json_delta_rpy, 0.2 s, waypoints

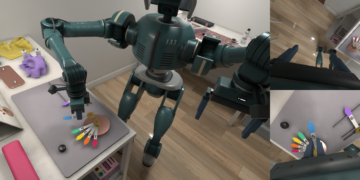R 460 -171 76, 0 0 -100, -76 -65 0, 11. L 454 306 322, 0 0 -100, 0 -100 0, 110. Base. Camera 840 193 664, -72 -26 -65, -43 90 12

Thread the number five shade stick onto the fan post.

{"right": {"position": {"x": 0.4, "y": 0.7, "z": 0.0}, "rotation": {"roll": 0.1, "pitch": -0.1, "yaw": 0.1}, "grip": 0.00}, "left": {"position": {"x": -0.1, "y": -0.3, "z": 0.2}}}
